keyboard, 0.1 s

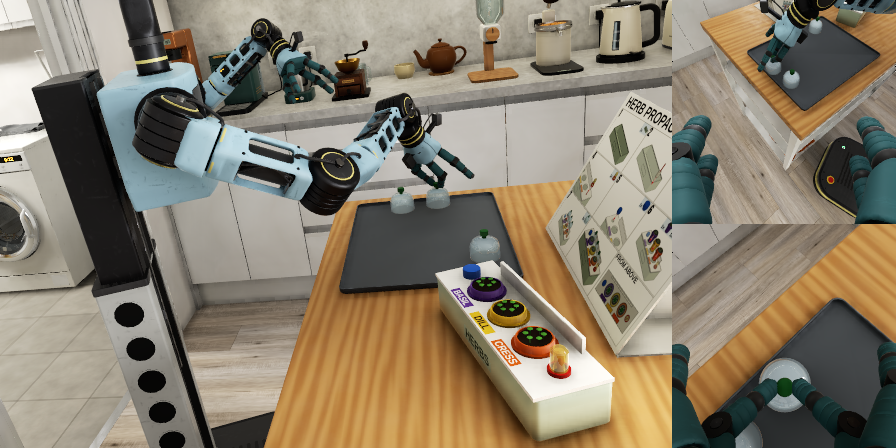R 180 454 1271, 42 84 34, 63 0 -78, 112, tips 19 -80 124, 19 79 125, -19 13 131, -19 -12 131. L -97 246 1502, 50 66 -56, -72 -3 -69, 112, tips 19 66 131, 19 -66 131, -19 -66 131, -19 66 131. Camera 1385, -6 39 92, 99 15 0

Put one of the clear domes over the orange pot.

R> r8 s4
